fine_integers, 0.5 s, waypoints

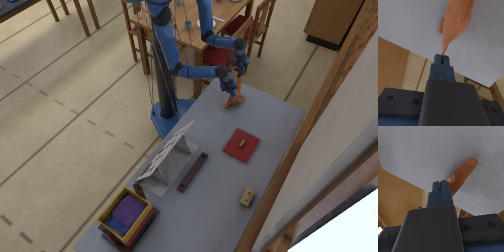R 529 -101 224, 33 28 -90, -81 -41 -42, 2. L 483 100 219, 25 -3 -97, -95 -19 -24, 2. Base. Camera 957 -1233 1531, -33 48 -82, 83 56 0
52892,-10095,22396,-23236,13942,-1931,205,48349,10013,21859,-22987,19048,-3255,167,0,0,0

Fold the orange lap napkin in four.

52153,-8921,25601,-21573,17264,-2359,0,49864,11718,25977,-21843,19670,-4074,0,10,4,1
